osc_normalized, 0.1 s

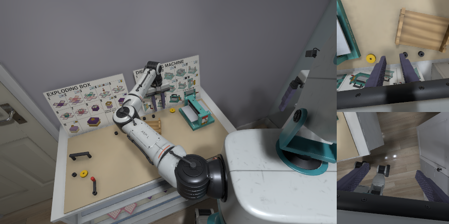R 380 -221 256, 0 0 -100, 2 -100 0, 128. L 557 387 90, 0 -1 -100, -40 92 -1, 37. Base. Camera -136 272 784, 68 6 -73, 3 -100 -6

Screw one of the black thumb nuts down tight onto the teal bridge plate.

[0.000, 0.000, 0.000, 0.000, 0.000, 0.000, -1.00, -0.002, 0.078, -0.025, 0.002, -0.002, -0.005, 0.42, 0.000, 0.000, 0.000]
